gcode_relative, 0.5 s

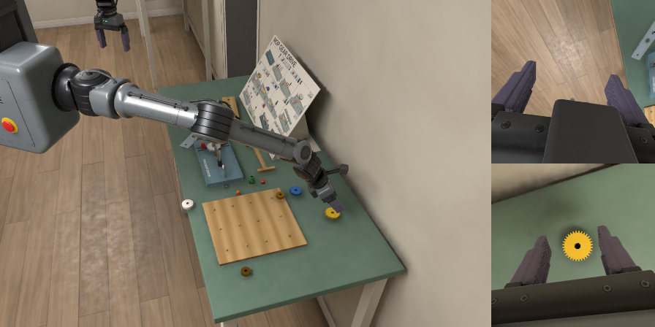R 258 -914 76, 27 -48 -83, -88 -48 -1, 63. L 529 19 372, 0 0 -100, 0 -100 0, 94. Base. Camera -751 -927 1067, 72 23 -65, 31 -95 0

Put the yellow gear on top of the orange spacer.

T1 G91 G1 X-1.7 Y0.6 Z-43.6
